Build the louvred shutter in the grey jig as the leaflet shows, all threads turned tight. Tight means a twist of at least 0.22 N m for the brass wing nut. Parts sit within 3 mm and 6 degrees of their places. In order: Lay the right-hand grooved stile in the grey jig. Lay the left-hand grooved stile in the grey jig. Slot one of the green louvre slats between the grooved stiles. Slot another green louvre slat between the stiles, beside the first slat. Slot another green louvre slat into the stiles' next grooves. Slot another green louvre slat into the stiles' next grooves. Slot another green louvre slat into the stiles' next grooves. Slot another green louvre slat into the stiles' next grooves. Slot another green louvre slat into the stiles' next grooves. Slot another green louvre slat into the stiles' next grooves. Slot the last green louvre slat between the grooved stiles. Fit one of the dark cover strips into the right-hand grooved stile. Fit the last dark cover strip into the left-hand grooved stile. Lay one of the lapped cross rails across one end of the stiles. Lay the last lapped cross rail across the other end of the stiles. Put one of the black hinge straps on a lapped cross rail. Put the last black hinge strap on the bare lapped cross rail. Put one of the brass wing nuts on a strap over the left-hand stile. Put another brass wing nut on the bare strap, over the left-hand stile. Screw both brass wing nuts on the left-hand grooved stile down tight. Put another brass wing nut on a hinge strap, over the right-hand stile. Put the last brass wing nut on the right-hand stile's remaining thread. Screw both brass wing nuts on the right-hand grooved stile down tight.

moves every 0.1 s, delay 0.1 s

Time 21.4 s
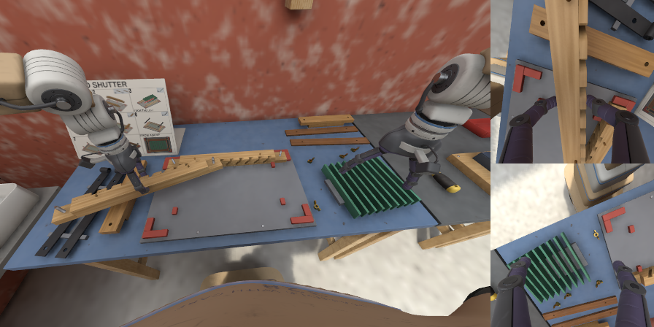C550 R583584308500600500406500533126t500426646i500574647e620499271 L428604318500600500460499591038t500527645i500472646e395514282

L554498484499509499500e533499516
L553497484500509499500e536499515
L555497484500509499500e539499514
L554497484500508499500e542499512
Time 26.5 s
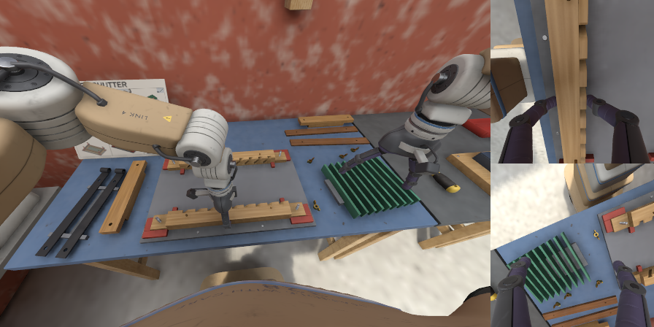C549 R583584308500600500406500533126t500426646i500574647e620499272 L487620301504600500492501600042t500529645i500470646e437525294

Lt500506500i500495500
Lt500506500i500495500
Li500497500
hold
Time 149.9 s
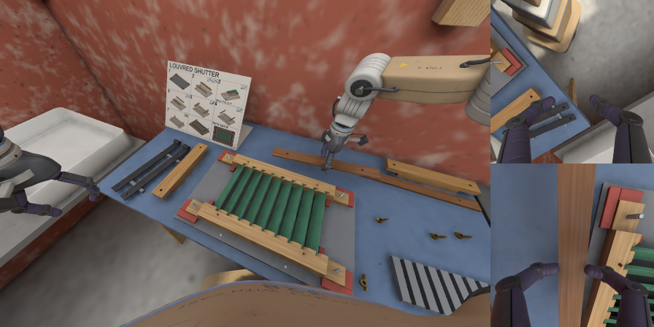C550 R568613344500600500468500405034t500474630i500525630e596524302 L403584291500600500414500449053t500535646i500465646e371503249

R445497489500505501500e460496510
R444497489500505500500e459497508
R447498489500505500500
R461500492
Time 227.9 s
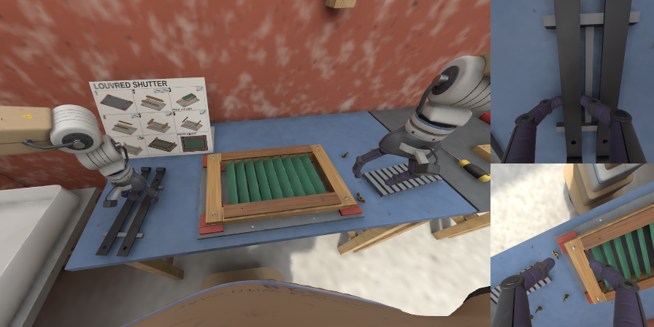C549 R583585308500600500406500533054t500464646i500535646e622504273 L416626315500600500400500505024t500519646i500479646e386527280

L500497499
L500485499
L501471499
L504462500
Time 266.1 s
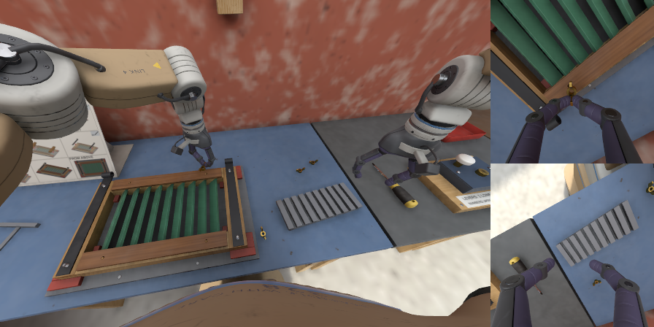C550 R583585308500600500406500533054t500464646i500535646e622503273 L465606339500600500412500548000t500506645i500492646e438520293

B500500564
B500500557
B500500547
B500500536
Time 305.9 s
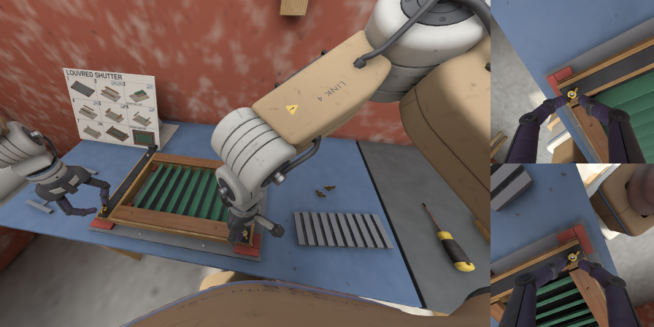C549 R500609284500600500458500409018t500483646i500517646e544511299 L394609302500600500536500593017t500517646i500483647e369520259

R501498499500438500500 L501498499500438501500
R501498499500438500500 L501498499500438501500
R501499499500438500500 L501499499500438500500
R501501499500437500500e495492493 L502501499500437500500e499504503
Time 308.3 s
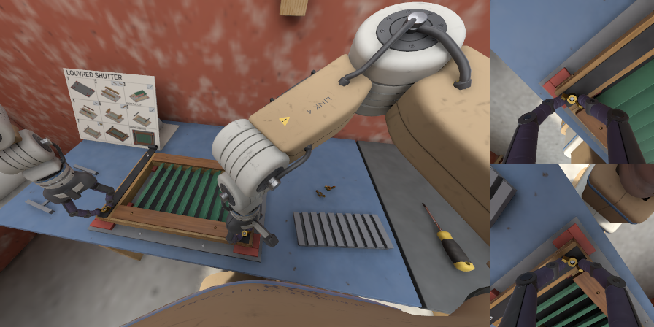C549 R500613284500600500411500454018t500482647i500517647e544520302 L394613302500600500586500552018t500517646i500483646e370520261

R501499499500564500500t500501499e499503500 L501498499500563499500t500497499i500504499
R501499499500563500500i500499499e499498499 L502498499500563499500t500498500i500501500
R501499499501559500500 L501498499501559500500
R501497499500538500500 L501496499501539500500t500499500
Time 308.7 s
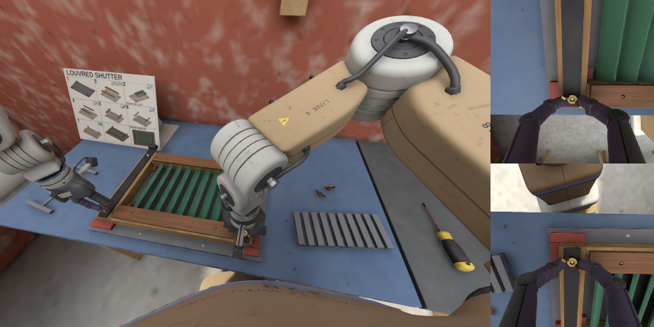C549 R500613284500600500405500530018t500482647i500517647e544520302 L394613302500600500597500476015t500516646i500484646e371519261

R501494499500513500500i500499500 L501493499500513500500i500501500
R501491499500479500500 L501491499500479500500
R501490499500453501500t500502499e501485496 L501490499500452500500t500500499
R501491499500439500500t500501499e501483496 L501490498500439500500t500501500
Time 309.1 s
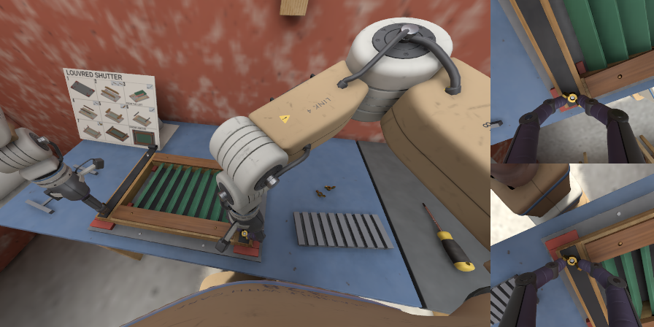C549 R500612284500600500413500550018t500483646i500517646e544520302 L394612302500600500590500456015t500516646i500484646e371518260

R502492499500438500500t500499500i500501500e500485495 L501492498499438500500t500502500i500498500
R501495499500436500500i500501500e499493497 L502494499500437500500
R501497499500437500500 L501497499500437501500
R501499499500436500500 L501498499500436501500e501501502
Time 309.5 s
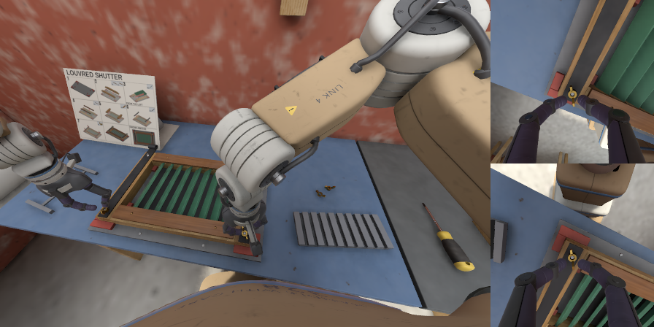C549 R500609284500600500411500455018t500483646i500517646e544514300 L394609302500600500587499550017t500517646i500483646e370519259

R502499499500437500500 L501499499500437500500
R501499499500438500500 L502498499500438500500
R501499499500437500500e496490494 L501498499500437500500
R501499499500438500500 L501498499500438500500
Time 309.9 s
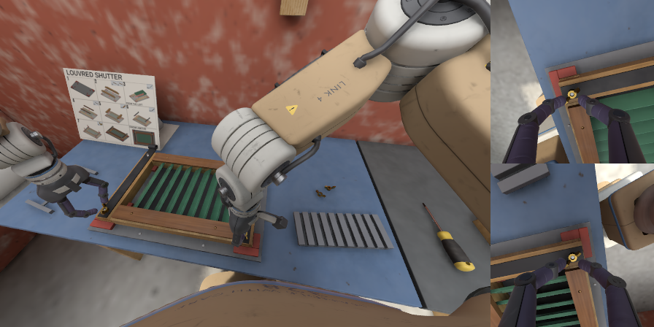C549 R500609284500600500479500402018t500482646i500517646e544510298 L394609302500600500516500599018t500517646i500483646e369520259

R501498499500437500500 L501499499500437500500
R501499499500438500500 L501499499499438500500e501503503
R501501499500437500500 L501500499499437500500
R502508499500437500500 L501507499500437501500
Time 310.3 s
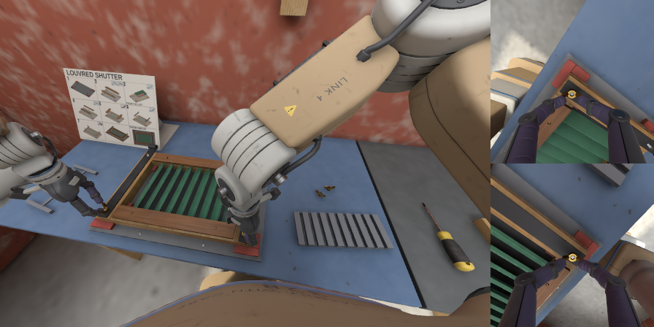C549 R500609284500600500553500415018t500482646i500517646e543507297 L394609302500600500442500581018t500517646i500483646e369522259

R501513499500442500500e492502497 L501514498500442501500
R501511499500461501500e493502497 L501511499500461500500
L502503499500484500500
L502498499
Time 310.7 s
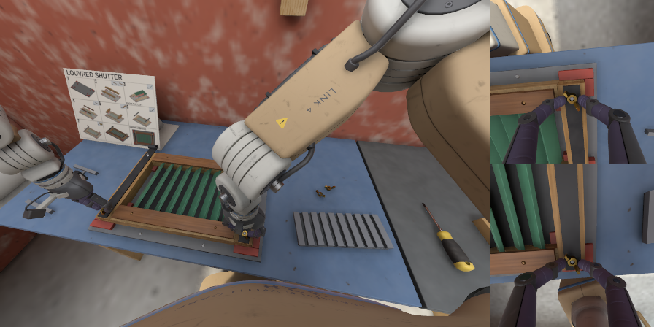C549 R500613284500600500597500476018t500482646i500517646e540507295 L394613302500600500402500518018t500517646i500483646e369525260

R502498499500500500500
hold
hold
R500499499500525500500 L501498499500525500500
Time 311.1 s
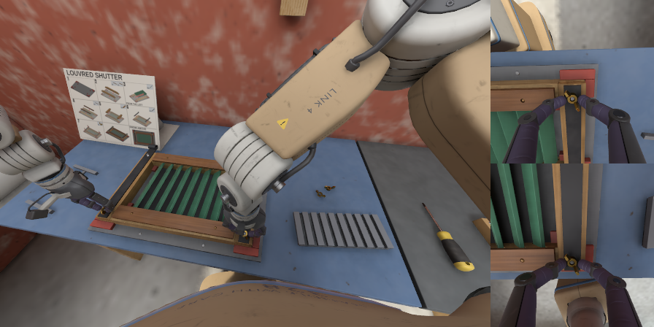C549 R500613284500600500598500478018t500482646i500517646e540507295 L394613302500600500401500516018t500517646i500483646e369526260

R501499499500550500500 L501498499500550500500e502496502
R502499499500562500500 L501498499500562500500
R502499499501562500500 L502498499500562500500
R501499499501562500500t500501500e502510505 L501499499500562500500i500501500e502495501
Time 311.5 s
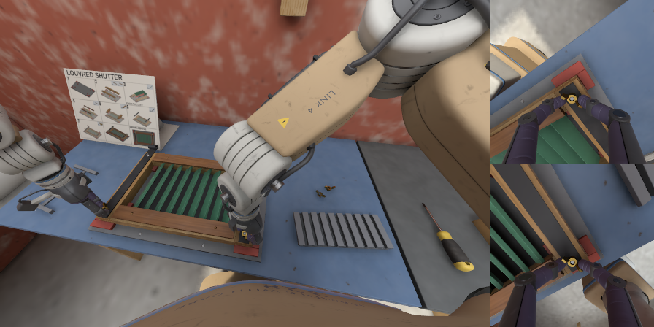C549 R500614284500600500563500422019t500482646i500517646e541510297 L394613302500600500433500574019t500517646i500482646e369524260

R501499499500562500500 L501499499500562499500
R501499499500563500500i500499500 L501498499500563499500
R501499499500564500500e502510505 L501498499500563500500t500500501
R501499499500563500500t500501500 L501499499501563500500
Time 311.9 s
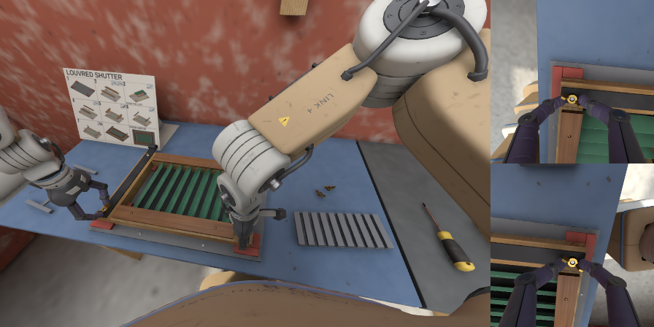C549 R500613284500600500480500402019t500482646i500517647e543514299 L394613302500600499514501599019t500518646i500482647e369522260

R501500499500563500500 L501499499501564500500t500499501i500502500e503494502
R501500499500562500500 L501499499500562500500t500499500
R501499499500562500500e503509504 L501498499500562500500
R501499499500563500500 L501498499500563500500e500502501
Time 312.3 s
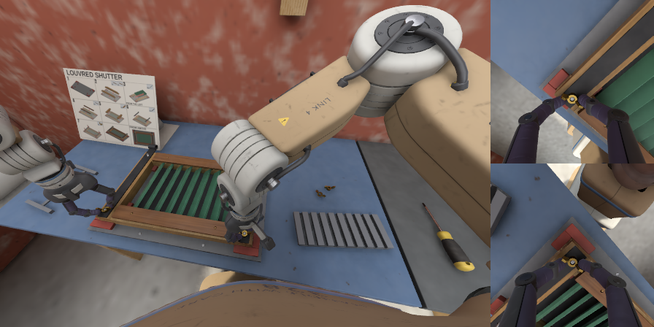C549 R500614284500600499407500464019t500482646i500517647e544519302 L394613302500600500591500542019t500518647i500483647e370520260

R501499499501563500500i500498500 L501498499500563500500
R501499499501563500500e501505502 L501499499500562499500t500498499
R501499499500559500500e499498499 L501498499500559499500
R501497499500539500500t500502499 L501496499500539500500
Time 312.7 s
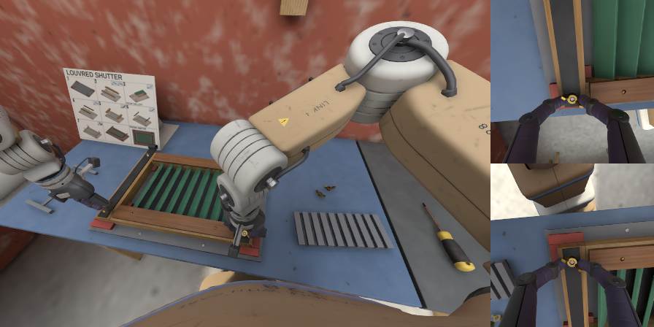C549 R500614284500600500408500540018t500482646i500517647e544521302 L394613302500600500594500466018t500518647i500483647e370520260

R501494499500511500500 L501493499500511500500
R501492499500478501500 L501491499500478500500t500498499
R501490499500453501500 L501490499500453500500
R501490499500440500500i500500499e500483495 L501490499500440501500
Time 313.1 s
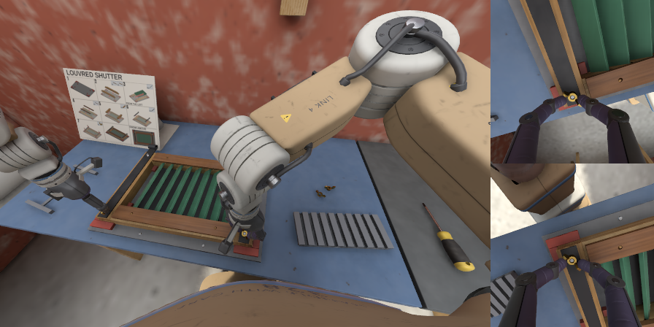C549 R500612284500600500409500540016t500484646i500516647e544519302 L394611302500600500594500465016t500516646i500484647e370519260

R501492499500438500500t500499500i500501500e499487495 L501492499500438501500t500501500i500499500
R501495499500437500500e499492497 L502494499500437500500e501498501
R502497499500437500500e499494497 L502497499500437500500e501498501
R502499499500437500500 L502498499500437501500
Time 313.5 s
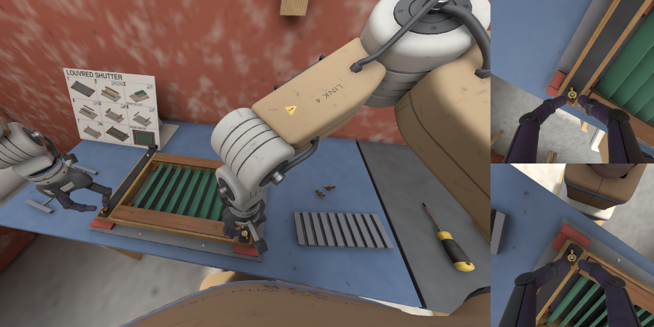C549 R500609284500600500416500446017t500483646i500516647e544513300 L394609302501600500581500559017t500517646i500483647e370519259

R501499499500437500500 L501499498500437501500
R501498499500437500500 L501498498500437500500
R501499499500437500500e496489494 L501498499500437500500e500503501
R501499499500436500500 L501498499500436500500
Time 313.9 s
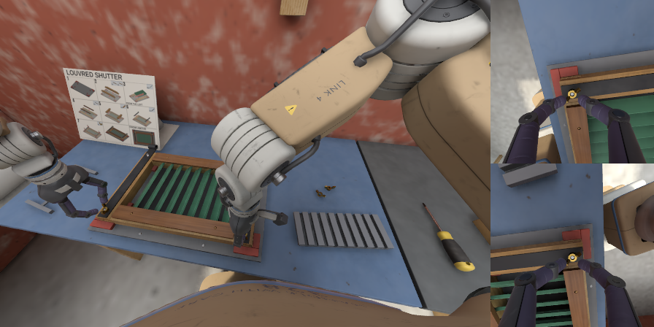C549 R500609284500600500489500401017t500483646i500517647e543510298 L394609302500600500505500600018t500517646i500483647e369521259

R501499499500436500500 L501498499500436501500
R501499499500438501500 L501499499500438501500e501504503
R501501499500438501500 L501501499500438500500e502501503
R501508499500438500500 L502508499500438500500
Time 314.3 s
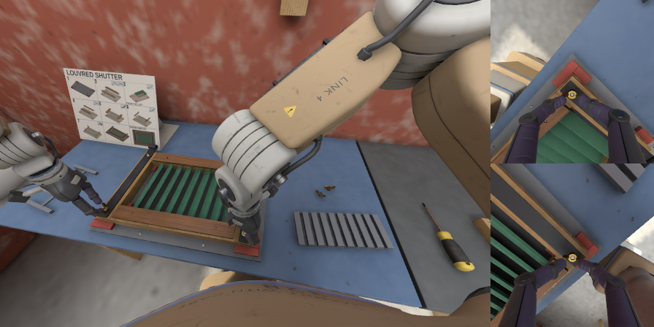C549 R500609284500600500563500422017t500483646i500517647e543507296 L394609302500600500433500574018t500517646i500483647e369522259

R502514499500442500500 L501513499500442500500
R501511499500461500500 L501510499500461500500
L501503499500484500500
hold
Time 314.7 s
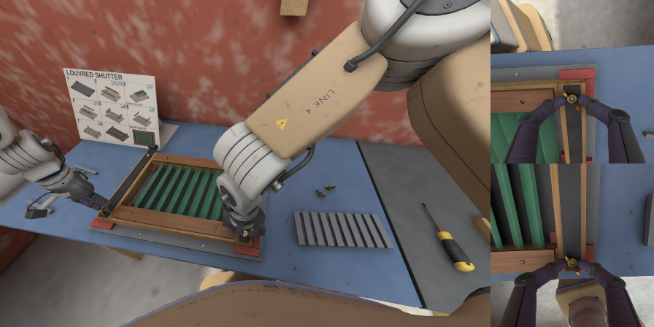C549 R500614284501600500597499477017t500483646i500517647e540507295 L394613302500600500401500517018t500517646i500483647e369525260

R502498499500500501500
hold
R501499499
R501499499500504500500 L501498499500504500500
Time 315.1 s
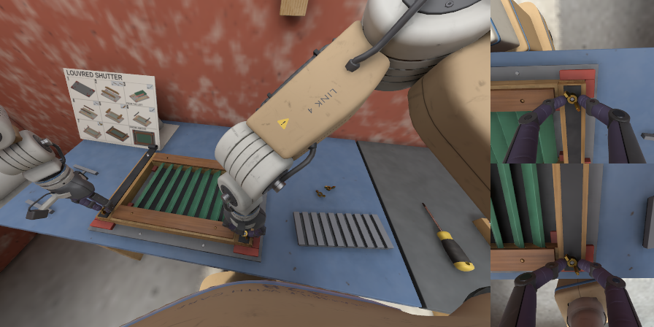C549 R500614284500600500598500478017t500483646i500517647e540507295 L394614302500600500401500516018t500517646i500483647e369525260

R501499499500525500500 L501498499500524500500e501496501
R501499499500548500500 L501498499500547500500
R501499499500560500500 L502498499500559500500
R501499499501563500500 L501499499500562500500
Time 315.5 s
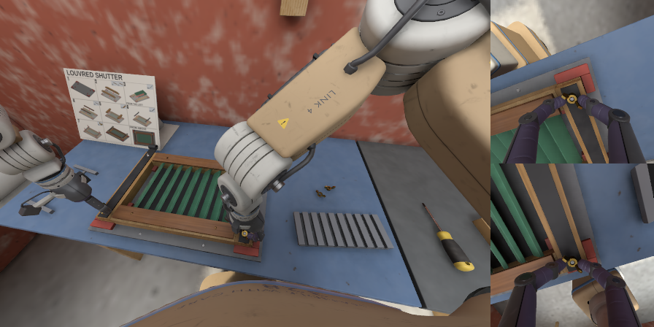C549 R500614284500600500579500438018t500483646i500517647e541509297 L394614302500600500417500556018t500517646i500483647e369524260

R501499499501563500500 L501499499501562500500e502495501
R501499499500563500500t500500501 L501498499501563499500
R501499499500564500500 L501498499500563500500
R501499499500563500500e502509504 L501499499500562500500
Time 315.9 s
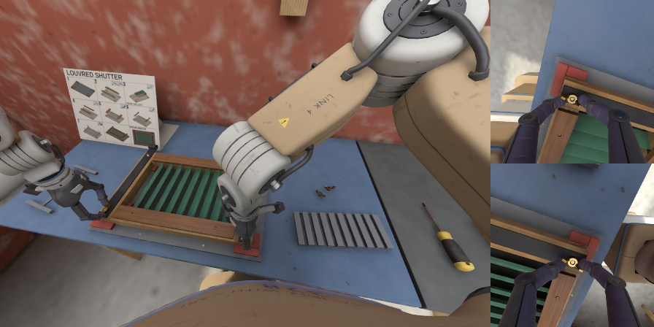C549 R500614284500600500502500400019t500482646i500517647e542513299 L394614302500600500491500600019t500518646i500483647e369522260

R501499499500564500500 L501499499500563500500t500499500i500501499
R501499499500563500500 L501498499500561500500e503493502
R501499499500563500500t500501499i500498499 L501498499500562500500e502497502
R501499499500562500500 L501498499500561500500
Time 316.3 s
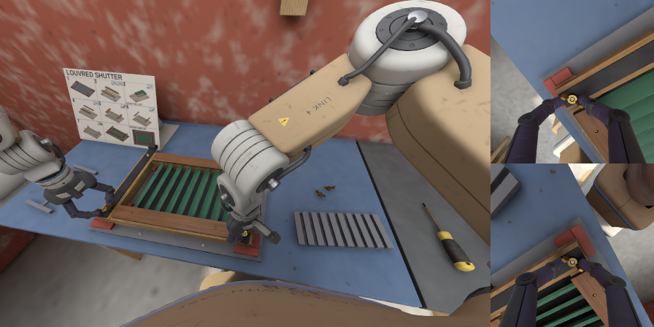C549 R500613284500600500416500446019t500482647i500518647e544518301 L394613302500600500579500562019t500518646i500482646e370520260

R501499499500556500500 L501498499500556500500i500502500
R501499499500552500500e501506502 L501498499500551500500t500499500
R501499499501549500500e500502501 L501498499500548500500
R501499499501547500500t500502499e499496499 L501498499500547499500
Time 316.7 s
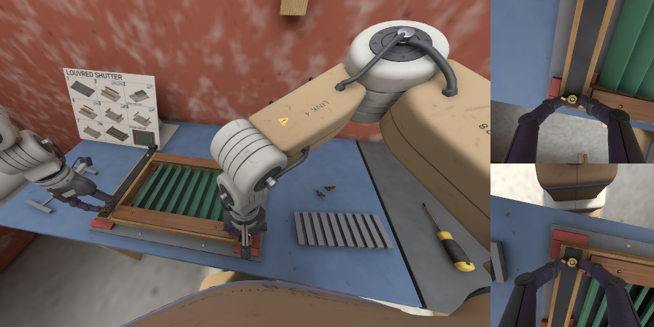C549 R500614284500600500402500518020t500481646i500518647e544521302 L394613302500600500600500493019t500518646i500482647e371519261

R501499499500547501500i500498499 L501499499500548499500t500498500i500502499
R501499500500544501500t500503499i500497499 L501499499501544500500i500503499
R501499500500530500500 L501498499501529500500
Rt500504499 L501498499500512500500t500497499
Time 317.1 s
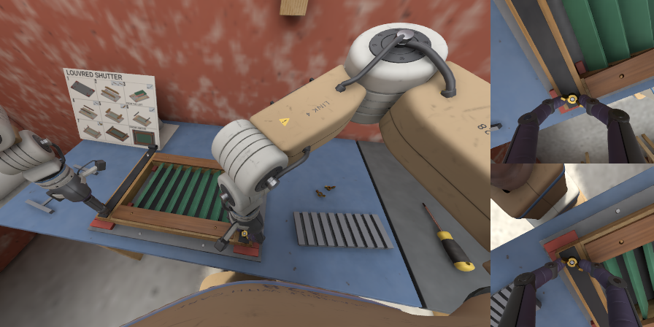C549 R500614284500600500426500568021t500481646i500518647e544522303 L394613302500600500580500440020t500518647i500482647e371518260

R501499499 L501499499
Rt500505499 Li500504499
Ri500496499 L501498499
Rt500505499 L501493499t500497499
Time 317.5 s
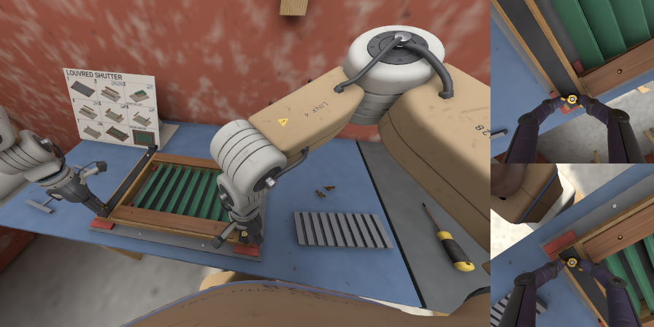C549 R500614284500600500427500568020t500481646i500518647e544522303 L394613302500600500579500439020t500518647i500482647e371518261

Rt500505499 L501488499500496500500
L501486499500476500500t500496498i500505498
Rt500506498i500495499 L501488498500454501500
L502493499500442501500t500499499i500502499
